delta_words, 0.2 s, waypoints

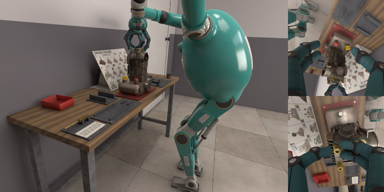R -54 87 1217, 0 100 0, 86 0 -51, 12, tips 0 -15 129, 12 13 131, -12 14 131. L -32 60 930, 0 97 26, -100 0 0, 63, tips 0 41 145, 12 -39 147, -12 -39 147. Base. Camera 1063, 1 33 94, 100 -4 0

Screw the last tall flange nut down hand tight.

R left 3 down 1 ccw 30 close 1t500500500i500500500m500500500 L right 0 open 1t500500500i500499500m500500500 B500500500
